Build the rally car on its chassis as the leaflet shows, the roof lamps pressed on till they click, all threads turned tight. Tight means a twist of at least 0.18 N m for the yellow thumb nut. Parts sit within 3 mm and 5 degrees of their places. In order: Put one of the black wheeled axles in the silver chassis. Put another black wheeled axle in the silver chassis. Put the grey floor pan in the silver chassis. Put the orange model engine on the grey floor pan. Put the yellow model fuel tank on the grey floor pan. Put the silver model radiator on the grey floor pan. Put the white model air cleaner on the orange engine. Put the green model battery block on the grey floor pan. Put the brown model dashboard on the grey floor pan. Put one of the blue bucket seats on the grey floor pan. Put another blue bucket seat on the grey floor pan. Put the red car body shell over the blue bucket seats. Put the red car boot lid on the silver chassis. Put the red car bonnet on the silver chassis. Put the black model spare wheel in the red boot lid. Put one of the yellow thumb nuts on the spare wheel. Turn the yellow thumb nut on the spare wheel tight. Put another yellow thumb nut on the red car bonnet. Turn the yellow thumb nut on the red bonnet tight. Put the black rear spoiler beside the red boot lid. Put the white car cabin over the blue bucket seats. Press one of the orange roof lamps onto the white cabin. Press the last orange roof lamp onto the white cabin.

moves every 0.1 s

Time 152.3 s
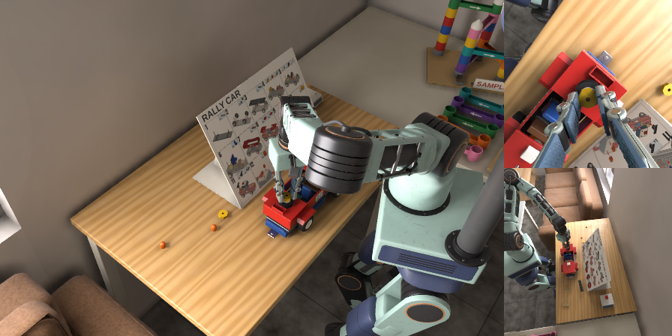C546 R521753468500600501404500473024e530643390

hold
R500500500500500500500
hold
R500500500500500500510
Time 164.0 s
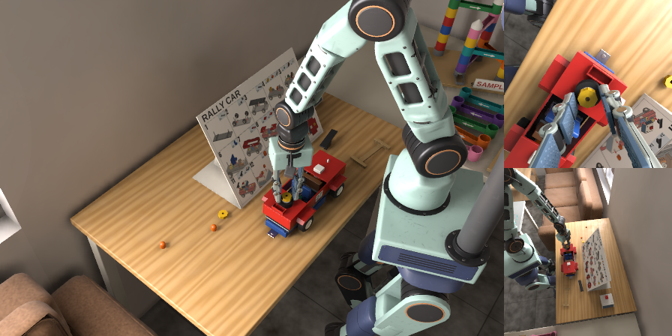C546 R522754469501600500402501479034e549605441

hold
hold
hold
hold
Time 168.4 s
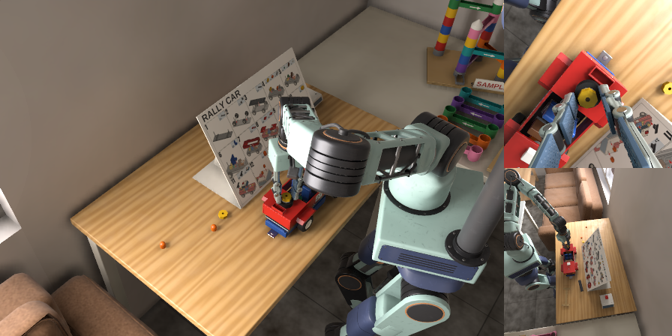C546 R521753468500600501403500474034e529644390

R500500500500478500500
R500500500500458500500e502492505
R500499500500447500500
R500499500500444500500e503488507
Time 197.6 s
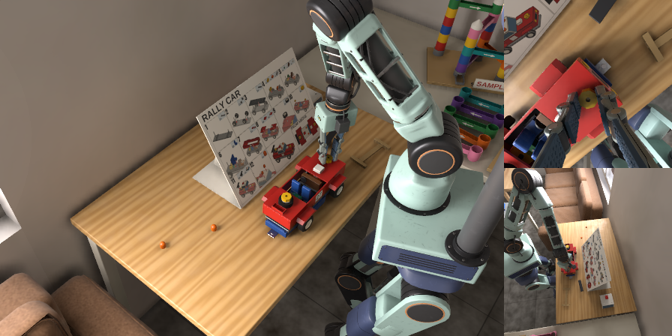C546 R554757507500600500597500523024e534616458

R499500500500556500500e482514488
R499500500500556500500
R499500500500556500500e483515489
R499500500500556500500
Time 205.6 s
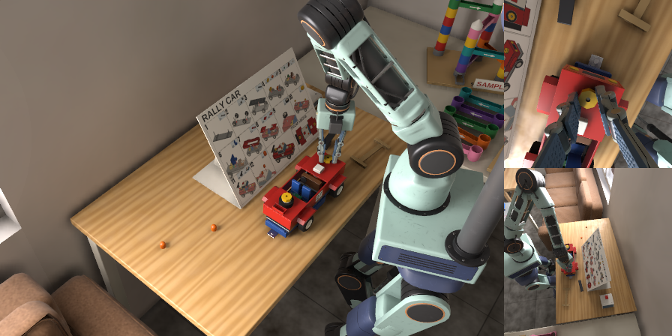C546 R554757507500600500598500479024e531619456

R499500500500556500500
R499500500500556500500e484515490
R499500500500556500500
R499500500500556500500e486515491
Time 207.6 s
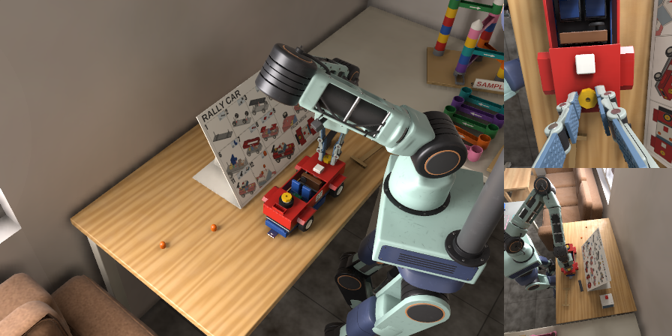C546 R554757507500600500412500547024e512642444

hold
hold
hold
R501501500500496500500
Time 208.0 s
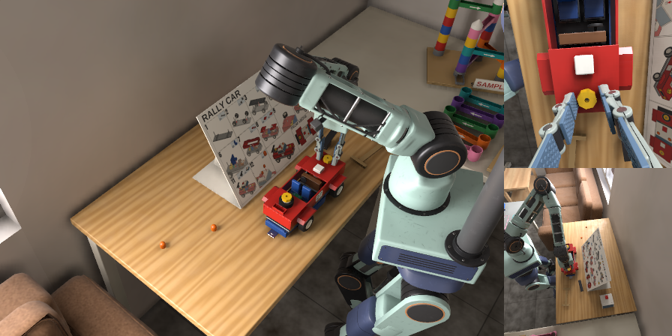C546 R553757507500600500412500547034e512642443

R501501500500479500500e500499501
R500500500500461500500
R500500500500450500500
R500500500500445500500e506490504
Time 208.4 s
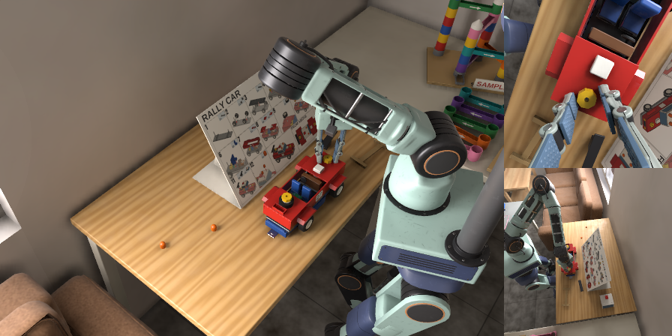C546 R554757507500600500401500489034e514639445

R500500500500444500500
R500500500500444500500e507489504
R500500500500443500500
R500500500500444500500e508488505
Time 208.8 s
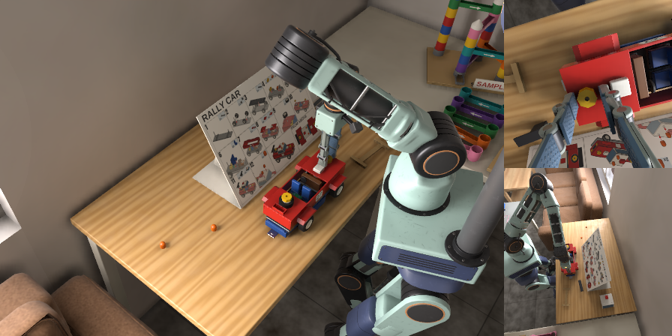C546 R554757507501600500444501417034e517634447

R501500500500444500500
R500500500500444500500e509488507
R500500500500444500500
R500500500500444500500e510488508
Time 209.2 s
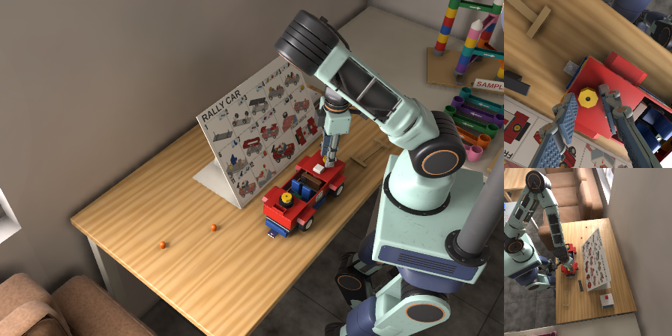C546 R554757507501600500525500403034e521629450

R500499500500444500500
R500500500500446500500
R501500500500455500500e511490508
R500500500500467500484
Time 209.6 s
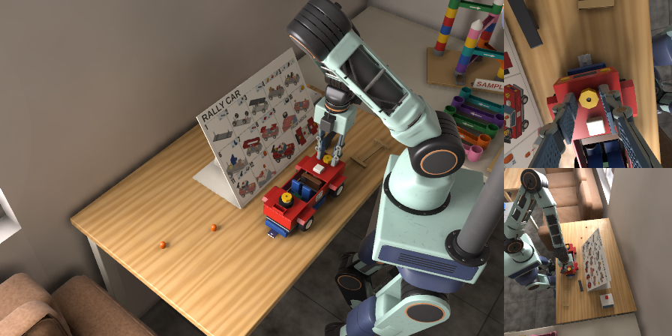C546 R554757507500600501583500444034e526623453

R500500499500482500500
R500500500
hold
hold
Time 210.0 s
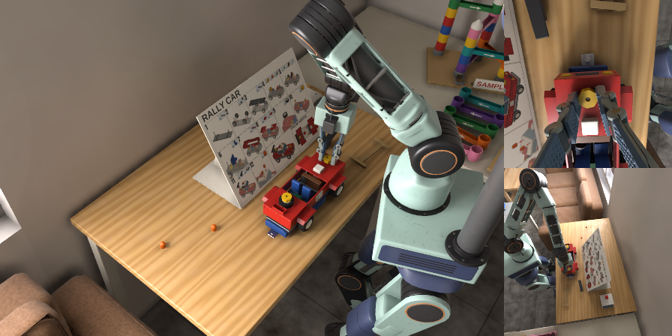C546 R554757507500600501588500453024e527622454

hold
R499500501500504500491
R499500501500524500500
R499500501500545500500e487513492
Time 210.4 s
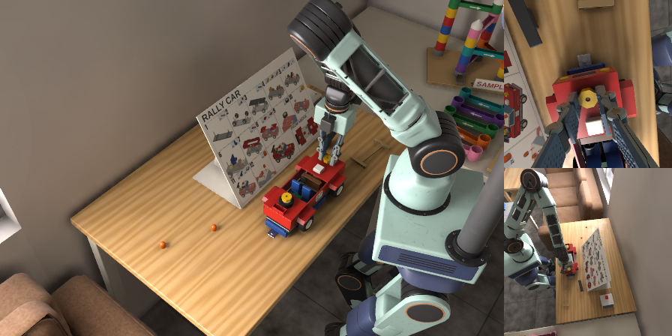C546 R554757507501600500580500440024e526623453

R499500501500554500500
R499500501500556500500e487515491
R499500501500558500500
R499500501500558500500e488515492
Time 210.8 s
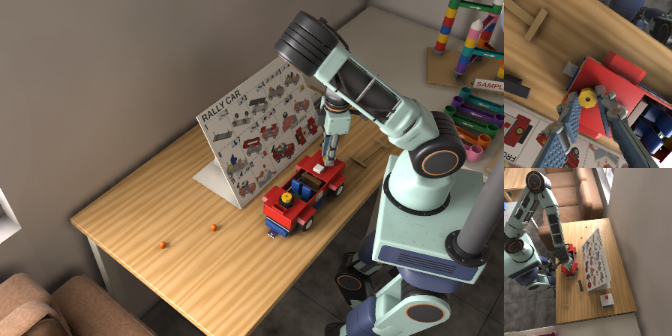C546 R554757507500600500499500400024e521629450

R499500500500556500500
R499500500500552500500e490512493
R499500500500533500500
R499500500500513500500
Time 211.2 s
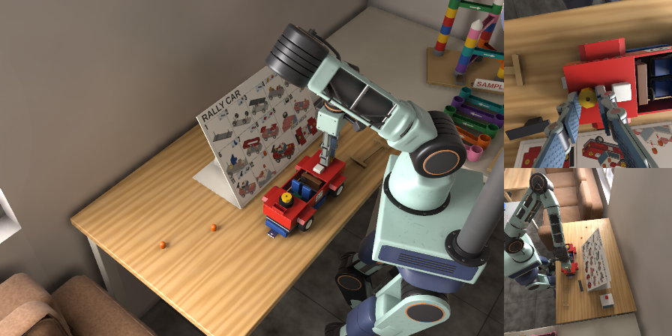C546 R554757507500600500444500417024e517634447

hold
hold
R499500500500509500500
R499500500500516500500
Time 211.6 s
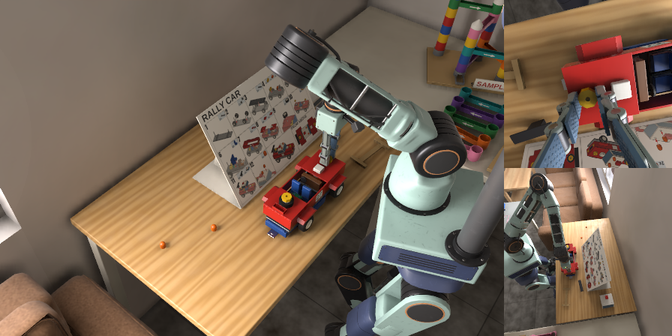C546 R554757507501600500437500423024e517634447

R499500500500523500500
R499500501500527500500e496507497
R499500501500525500500
R499500501500521500500
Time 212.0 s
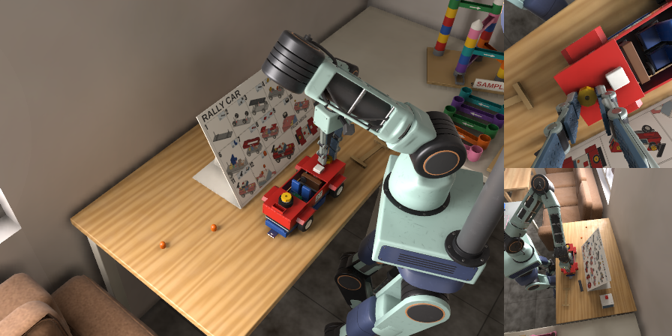C546 R554757507501600500415500448026e515637446

R500500500500513500500
hold
hold
R500500499500501500510
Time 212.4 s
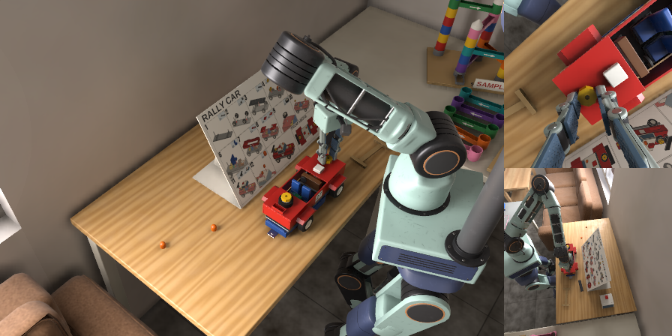C546 R554757507501600500411501454025e515637446

R500500499500501500507
hold
hold
R500498500
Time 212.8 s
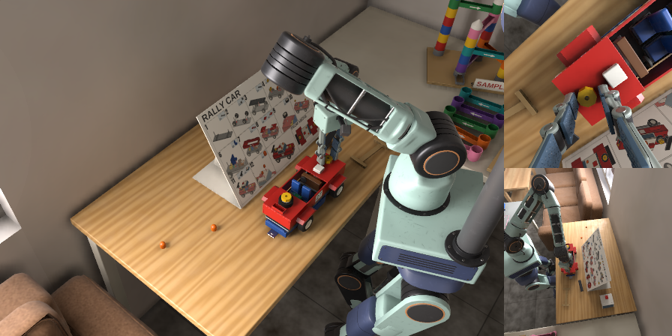C546 R554757507501600500411501455033e515637446

R500491500
R501484502500499500527
R503481515500493500500e504493505
R505484531500487500540e502497521
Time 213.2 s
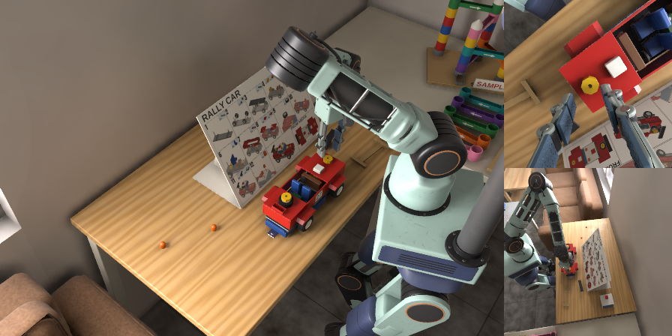C546 R554750511500600500414501449045e517634445

R507494544500482500540e503502540
R509505552500478500540e503508551
R509515551500478500540e503515553
R507522546501480500529e504519549
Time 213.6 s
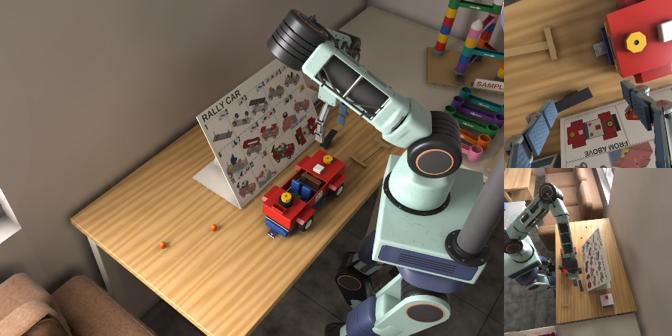C546 R559754533501600499434500425100e518638466

R505525536501484501500e504519540
R504526526501489501500
R503521515501494500500
R501514508501497500500
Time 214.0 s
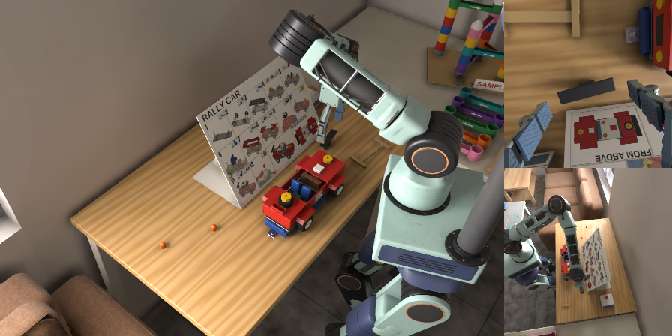C546 R561764543501600499446500416108e520646481

R500506503
hold
hold
hold
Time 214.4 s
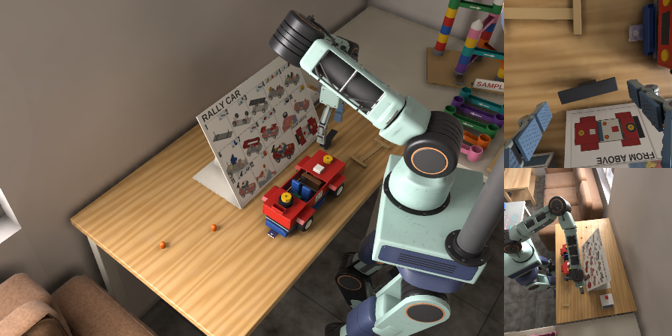C546 R561765543501600500446500416108e520647482

R500506500
R500512500
R500516500
R500516500
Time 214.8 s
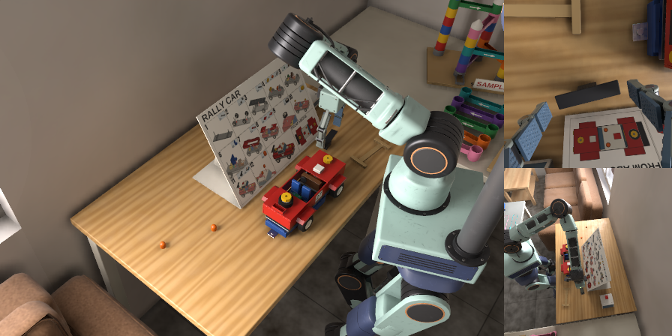C546 R560770543501600500447500415108e520649483

R500513500
R500508500
R500504500
hold
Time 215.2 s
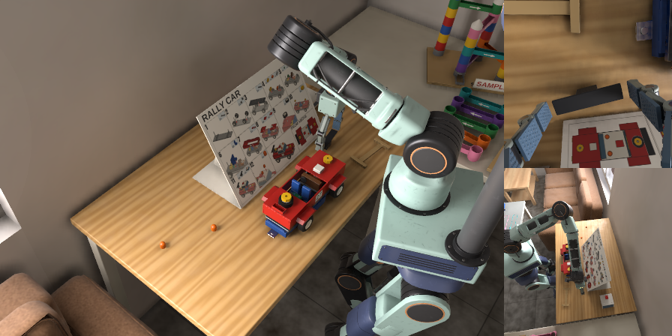C546 R560773543501600500446500416108e520651485

hold
R500500500500500500478
hold
hold
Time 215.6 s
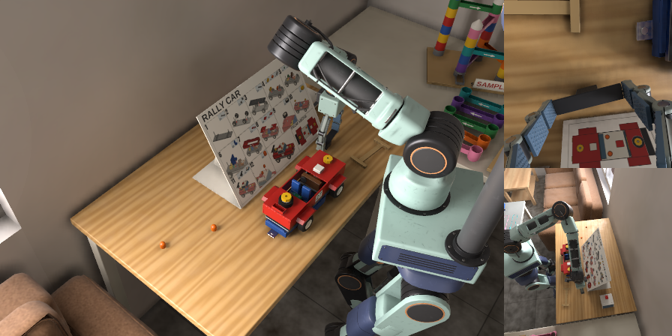C546 R560773543501600500446500416091e520651485

hold
hold
hold
R501500500500500500493
R501500500500500500504
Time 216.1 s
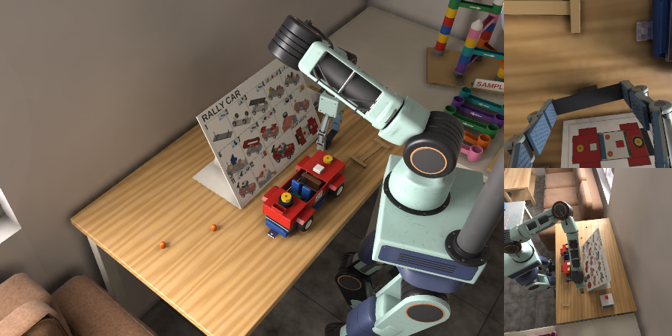C546 R561773543501600500447500415090e520651485

R500500500
hold
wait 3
R500491499
R499481498500499500500
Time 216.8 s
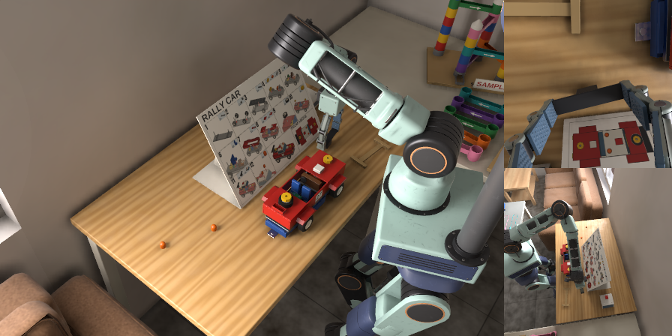C546 R561771543501600500447500415090e520650484

R496470493500496500500e499481481
R492463486500492500500e498475471
R487458477500488500500e500468461
R484457470500485499500
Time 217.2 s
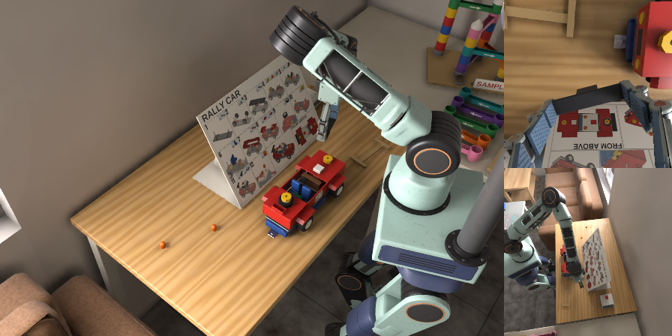C546 R556754536500600501459501409090e520639472

R481461462499481499500
R477469456499478500500
R475480453499477500500e511475446
R474488449499475499500e513480445
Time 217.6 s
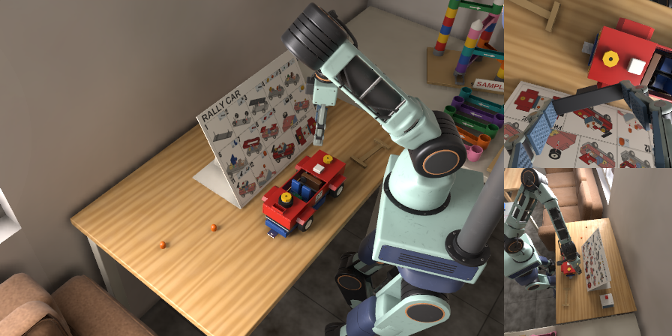C546 R546742517500600501491501400090e524625449

R473492447499474499500e517482447
R474493448499474500500e522483451
R474493449499474500500e525485454
R473493448499474500500e529487456
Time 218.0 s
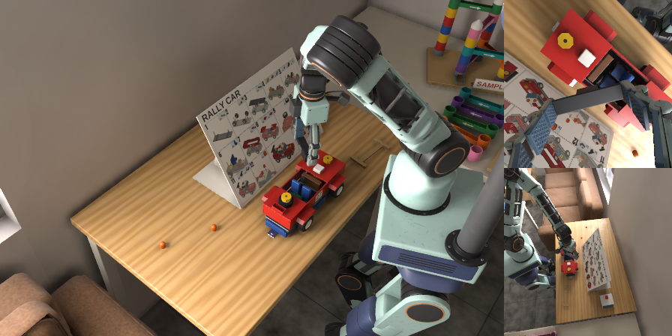C546 R533739494501600501530501405090e533617425

R473493448499474500500e531489459
R474494448499475501500e531491464
R474499449499475501500
R475506451499476500500
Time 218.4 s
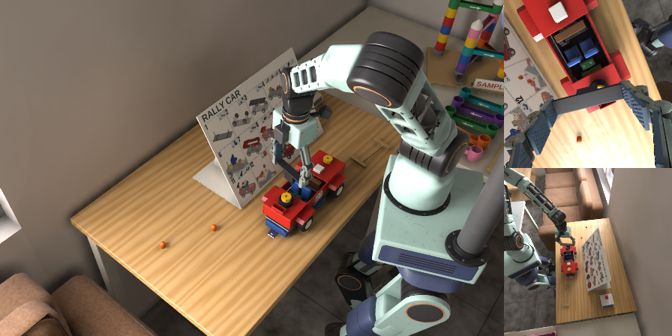C546 R522738472500600501564501423090e546614408

R480516461499481500500
R486522475499487501500
R492521486499493501500
R497515494499497501500
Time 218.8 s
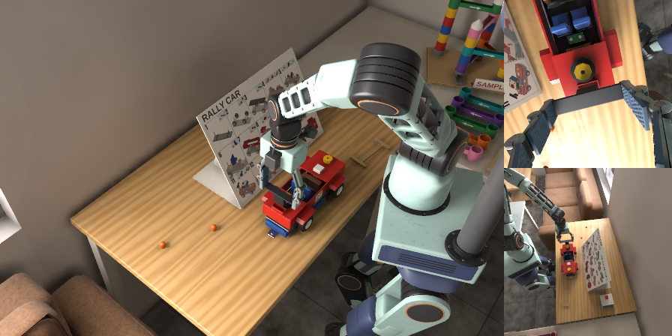C546 R516746462500600501576500435090e546616405

R499508498
hold
hold
R500504501
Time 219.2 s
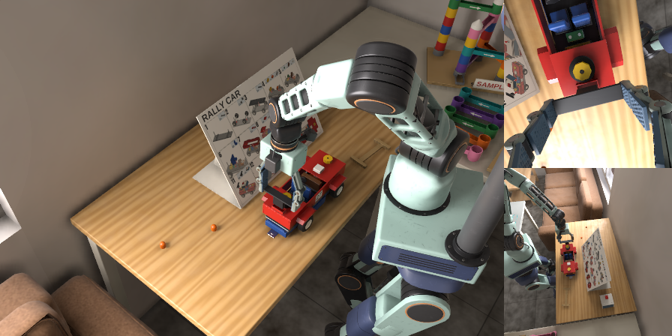C546 R516748462499600500577501436090e544616406

R500508501501501499500
R500508501
R500507500500500500500
R500507500
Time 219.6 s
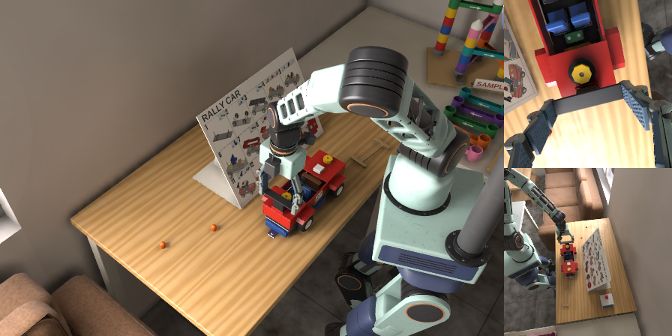C546 R516751462500600501576500436091e542618406

R499507500
R499504500
hold
hold
R500501500500500500510
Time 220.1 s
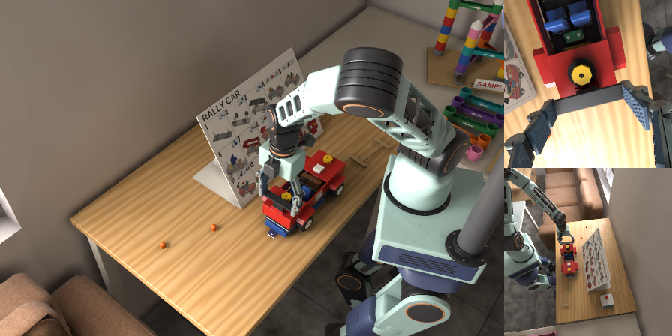C546 R516752462500600500576500435091e540619406

hold
hold
R500499500
R500494500
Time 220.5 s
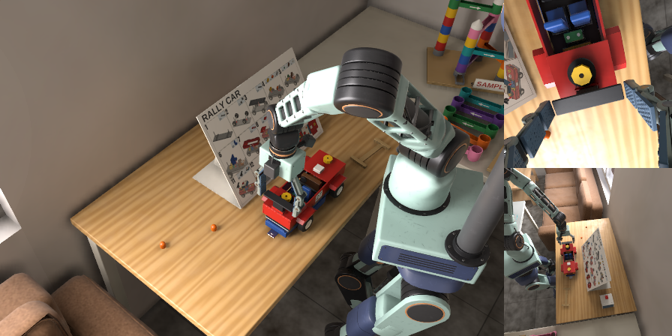C546 R516753462500600500576500435101e540619407

R500486500
R501478506500498500495e514490498
R503474518500494500500e512488506
R506476532500489500488e505487519
